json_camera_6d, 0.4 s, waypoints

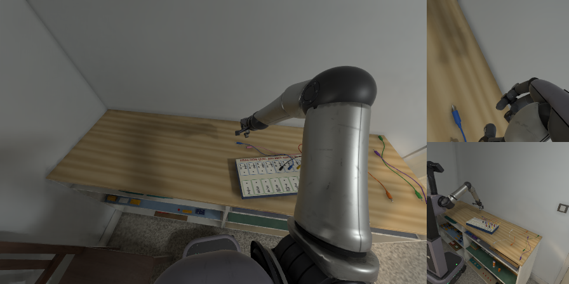R 154 -48 719, 6 60 80, -18 -78 60, 13, tips 14 21 90, 14 57 92, 5 36 62, -8 34 55. Base. Head -8 52. Camera 674, 0 -61 -79
{"arm": {"position": [0.154, -0.048, 0.719], "rotation": [-0.983, 0.175, -0.061, -0.176, -0.780, 0.601], "gripper": 0.013, "thumb": [0.014, 0.021, 0.090], "index": [0.014, 0.057, 0.092], "middle": [0.005, 0.036, 0.062], "ring": [-0.008, 0.034, 0.055]}, "base": [0.000, 0.000, 0.000], "head": [-0.140, 0.909]}

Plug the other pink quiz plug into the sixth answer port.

{"arm": {"position": [0.161, -0.011, 0.817], "rotation": [-0.979, -0.163, 0.125, 0.206, -0.773, 0.600], "gripper": 0.014, "thumb": [0.014, 0.021, 0.090], "index": [0.014, 0.057, 0.092], "middle": [0.005, 0.036, 0.062], "ring": [-0.008, 0.034, 0.055]}, "base": [0.000, 0.000, 0.000], "head": [-0.140, 0.909]}
